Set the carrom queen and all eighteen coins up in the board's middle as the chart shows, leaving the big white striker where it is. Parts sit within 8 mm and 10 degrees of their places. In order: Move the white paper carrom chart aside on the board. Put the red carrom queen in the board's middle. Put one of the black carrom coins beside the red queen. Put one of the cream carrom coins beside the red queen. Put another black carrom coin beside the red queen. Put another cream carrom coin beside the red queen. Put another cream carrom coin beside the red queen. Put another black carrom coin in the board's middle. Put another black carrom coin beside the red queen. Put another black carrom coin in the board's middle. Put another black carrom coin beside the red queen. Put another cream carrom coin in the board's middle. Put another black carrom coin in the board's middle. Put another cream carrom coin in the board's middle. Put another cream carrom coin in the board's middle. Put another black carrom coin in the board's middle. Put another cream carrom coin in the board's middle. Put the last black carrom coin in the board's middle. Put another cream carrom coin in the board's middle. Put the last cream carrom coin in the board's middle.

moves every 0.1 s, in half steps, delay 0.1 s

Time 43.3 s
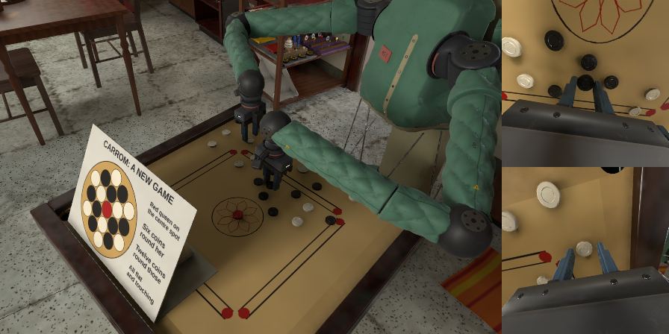C541 R506697520500600500570500572042e495642646 L519693451501600500433500574030e624652383

L436508439499494502500
L449510453499494502500
L466510468497494501500
L481506482
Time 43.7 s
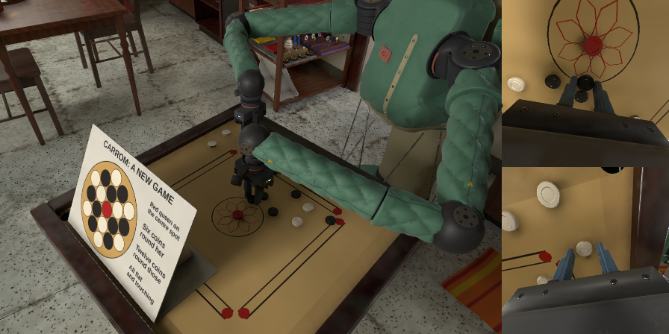C541 R506697520500600500570500572042e495642646 L507696439500600500429500571030e620653385

L492502493499498502500
L498500499
hold
hold
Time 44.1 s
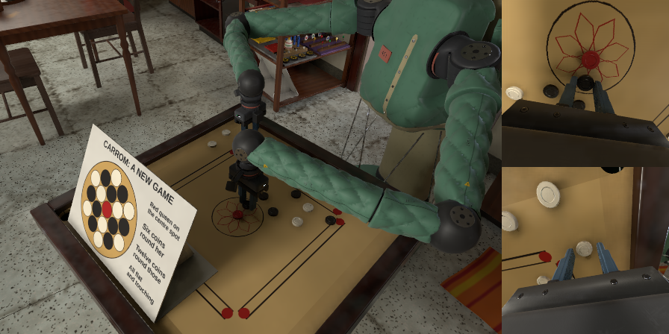C541 R506697520500600500570500572042e495642646 L505697437500600500428500570030e620653385

hold
R499506502 L498504499
R499514502 L497512498
R499516502 L497514498
R497510501 L497510498
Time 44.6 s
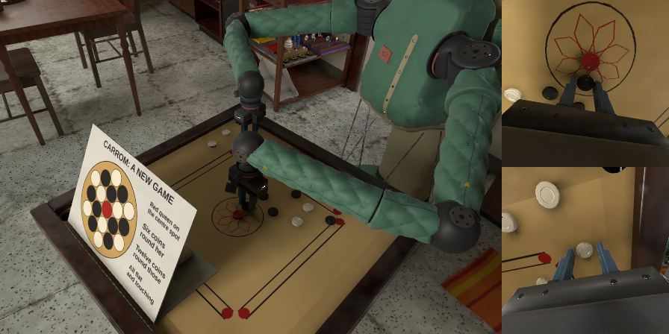C541 R506699520500600500570500572042e495643646 L504699436500600500428500570030e619654385

R499504502 L498504499
L500502500
R502498501
hold
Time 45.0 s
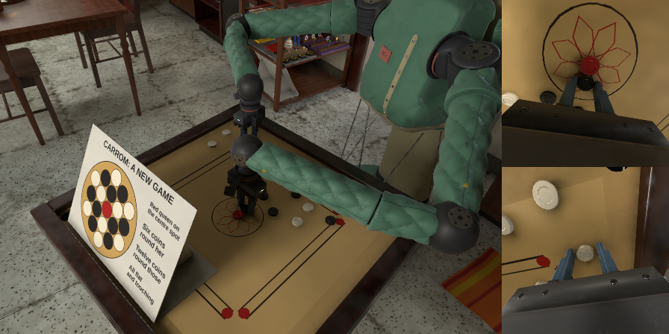C541 R506700520500600500570500572042e495643646 L504700436500600500429500570030e619654386

R500498500500500500481 L502498501500500500515
L502498501500500500512
R501498503
hold
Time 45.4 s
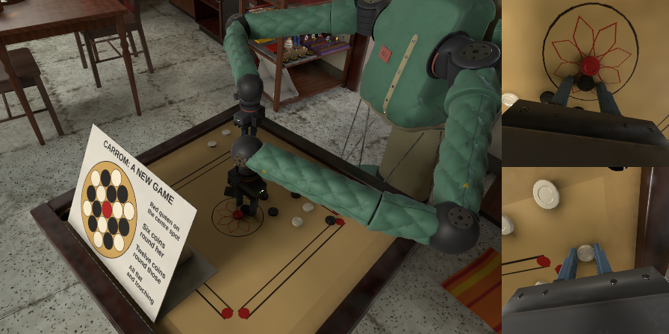C541 R505700520500600500570500572030e495643646 L504701436500600500429500570042e620654386

R501492503 L501490503
R502478501 L502478504
R500470493 L509468508500502500500
R499470478 L523468512500504500500
